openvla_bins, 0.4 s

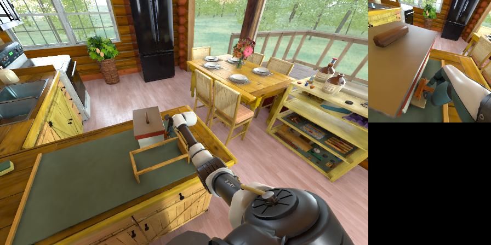R -98 64 898, -40 76 51, -25 -62 74, 3, tips 16 33 124, 16 58 126, 7 45 63, -10 43 56, -22 41 51. Base. Head -36 40. Camera 1518, 0 -76 -65

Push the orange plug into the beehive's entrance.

127 130 129 131 124 128 0 128 128 128 128 128 128 128 128 128 128 128 128 128 128 128 128 128 128 128 128
